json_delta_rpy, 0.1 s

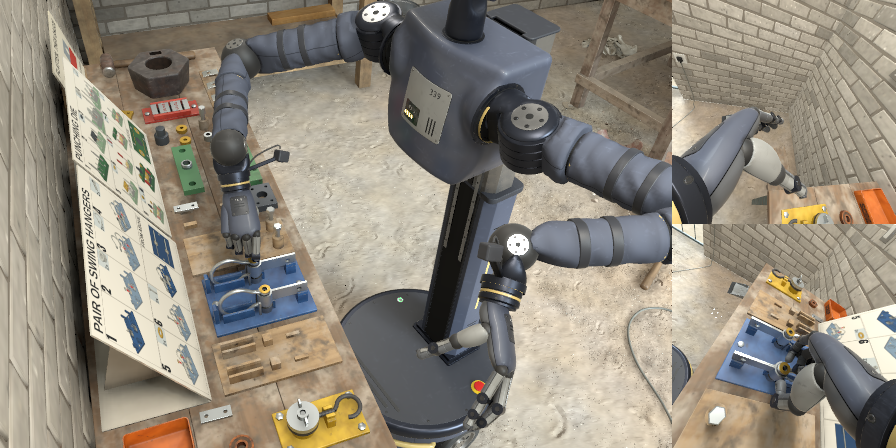R 489 -49 72, -8 3 -100, 38 93 -1, 18, tips 17 24 107, 17 70 107, 6 43 74, -10 41 66, -21 40 59. L 448 483 247, 78 -13 -61, -4 -99 15, 96, tips 15 12 123, 21 -106 124, 4 -106 125, -13 -107 122, -28 -104 102. Base. Camera 864 797 1025, -41 -60 -69, -84 54 3

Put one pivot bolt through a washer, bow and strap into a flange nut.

{"right": {"position": {"x": -6.6, "y": -5.0, "z": 2.4}, "rotation": {"roll": -0.1, "pitch": -0.2, "yaw": -3.8}, "grip": 0.19}}
